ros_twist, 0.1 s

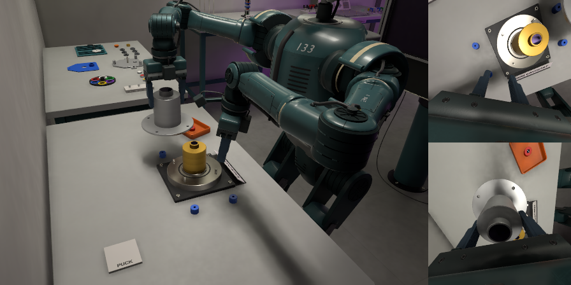R 430 -137 197, 0 0 -100, -100 -1 0, 80. L 351 89 134, 14 -9 -99, -58 -81 -1, 41. Base. Camera 676 739 593, -36 -78 -51, -91 40 2

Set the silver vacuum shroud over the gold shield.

right_twist: {linear: {x: -0.062, y: 0.209, z: 0.039}, angular: {x: 0.00, y: 0.00, z: 0.00}}
right_gripper: {position: 0.070}
left_twist: {linear: {x: -0.034, y: 0.102, z: -0.165}, angular: {x: -0.11, y: -0.31, z: 1.70}}
left_gripper: {position: 0.033}
cmd_vel: {linear: {x: 0.000, y: 0.000}, angular: {z: 0.00}}
